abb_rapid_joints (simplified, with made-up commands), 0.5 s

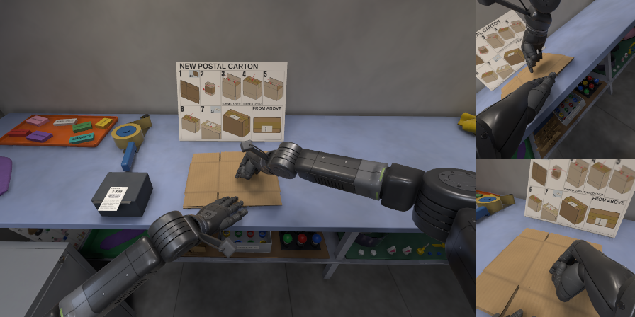R joints 80 26 -96 75 58 -32 78, 630 -21 834, 1 53 -85, 100 -1 0, 0, tips 21 44 80, 17 47 124, 6 43 74, -10 40 66, -22 39 60. L joints 31 25 -48 115 21 -69 37, 443 18 796, 6 -20 -98, -91 39 -13, 28, tips 55 -104 74, 26 -141 100, 5 -153 102, -18 -145 98, -39 -121 88. Torso joints 263. Base. Head -2 37. Camera 112 -3 1361, 75 -2 -66, -3 -100 0
T_ROB_R: MoveAbsJ [80.4,26.2,-95.8,75.4,57.5,-31.7,77.7], v10, fine, tool0;
T_ROB_R: g_MoveTo 0.0;
T_ROB_R: Set_thumb [20.8,43.7,80.3];
T_ROB_R: Set_index [17.4,46.5,124.1];
T_ROB_R: Set_middle [6.1,43.4,74.0];
T_ROB_R: Set_ring [-10.4,40.5,66.0];
T_ROB_R: Set_little [-21.9,39.2,59.9];
T_ROB_L: MoveAbsJ [30.5,24.9,-48.1,115.0,20.6,-69.2,36.9], v10, fine, tool0;
T_ROB_L: g_MoveTo 28.5;
T_ROB_L: Set_thumb [55.5,-103.7,74.3];
T_ROB_L: Set_index [26.3,-141.0,100.2];
T_ROB_L: Set_middle [4.8,-153.4,102.0];
T_ROB_L: Set_ring [-18.0,-144.8,97.6];
T_ROB_L: Set_little [-39.5,-120.6,88.2];
Set_torso [263.3];
Set_base [0.0,0.0,0.0];
Set_head [-1.8,37.4];

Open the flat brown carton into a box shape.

T_ROB_R: MoveAbsJ [79.6,30.1,-97.0,77.5,57.2,-29.5,77.2], v60, fine, tool0;
T_ROB_R: Set_thumb [20.8,43.7,79.9];
T_ROB_R: Set_index [16.9,47.6,125.1];
T_ROB_R: Set_middle [6.1,43.4,73.9];
T_ROB_R: Set_ring [-10.5,40.5,65.9];
T_ROB_R: Set_little [-21.8,39.2,59.8];
T_ROB_L: MoveAbsJ [30.0,20.5,-50.5,113.0,15.6,-70.0,38.3], v60, fine, tool0;
T_ROB_L: g_MoveTo 28.9;
T_ROB_L: Set_thumb [56.1,-102.9,74.2];
T_ROB_L: Set_index [26.5,-143.3,96.9];
T_ROB_L: Set_middle [4.8,-153.5,101.9];
T_ROB_L: Set_little [-39.5,-122.9,84.9];
Set_torso [262.0];
Set_base [0.1,-0.1,0.0];
